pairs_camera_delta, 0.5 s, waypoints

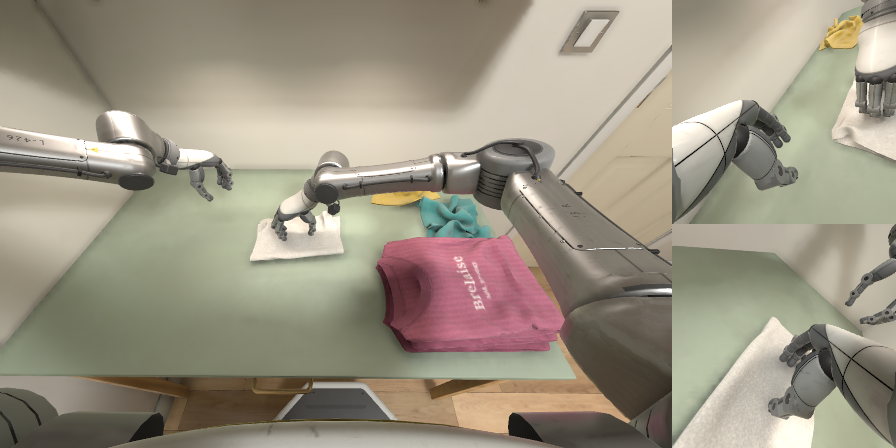R -113 29 688, 0 66 75, -100 8 -6, 61, tips 12 12 134, 25 89 135, 7 89 135, -12 90 131. L -330 -93 655, 0 66 75, -50 65 -57, 40, tips 14 -22 134, 25 -79 136, 7 -79 136, -11 -79 131. Base. Head 0 49. Camera 1327, 0 -66 -76

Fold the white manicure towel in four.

R: position x=+0 y=+6 z=+6 grip=+1 thumb thumb_x=+0 thumb_y=+0 thumb_z=+0 index index_x=+1 index_y=+1 index_z=+1 middle middle_x=+0 middle_y=+1 middle_z=+1 ring ring_x=+0 ring_y=-1 ring_z=+0 | L: position x=+0 y=+0 z=+0 thumb thumb_x=+0 thumb_y=+0 thumb_z=+0 index index_x=+0 index_y=+0 index_z=+0 middle middle_x=+0 middle_y=+0 middle_z=+0 | base forward=+0 left=+0 turn_left=+0.0 | head pan=-0.1 tilt=+0.0
